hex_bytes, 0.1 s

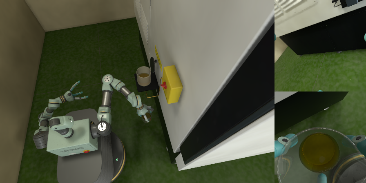R 4 1268 522, 33 94 -11, -70 17 -69, 85, tips 0 -48 146, 38 25 147, -49 32 147. L -544 1151 717, 78 22 59, 61 -1 -79, 142, tips 0 82 147, 71 -41 147, -71 -41 147. Camera 1937, -5 86 51, 100 6 0

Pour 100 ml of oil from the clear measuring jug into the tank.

8127AD69F8067FD82080F800800800800800800800800800800800800800800800000800800800800800800800800800
